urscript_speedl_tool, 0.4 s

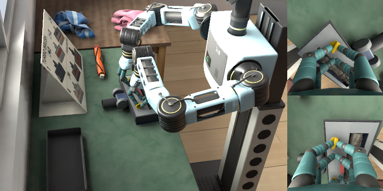R -24 1036 1359, 0 100 0, 95 -1 31, 4, tips 19 -10 130, 19 10 130, -19 6 129, -19 -6 129. L 26 1037 1232, 0 100 0, -92 0 38, 10, tips 18 12 130, 19 -13 131, -19 -5 128, -19 5 128. Base. Camera 1905, 2 63 77, 100 -4 0

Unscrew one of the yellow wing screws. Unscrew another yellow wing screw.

speedl(in_tool([0.009, 0.031, -0.001, 0.01, 0.00, -1.74]), a=5) # right
rq_move(255) # right
set_thumb([0.000, 0.010, -0.006]) # right
set_index([0.000, -0.010, -0.007]) # right
set_middle([0.000, -0.011, -0.007]) # right
set_ring([0.000, 0.012, -0.007]) # right
speedl(in_tool([0.015, 0.033, -0.001, 0.00, 0.00, -2.04]), a=5) # left
rq_move(255) # left
set_thumb([0.000, 0.000, 0.000]) # left
set_index([0.000, 0.000, 0.000]) # left
set_middle([0.000, 0.000, 0.000]) # left
set_ring([0.000, 0.000, 0.000]) # left
set_base([0.000, 0.000, 0.000])
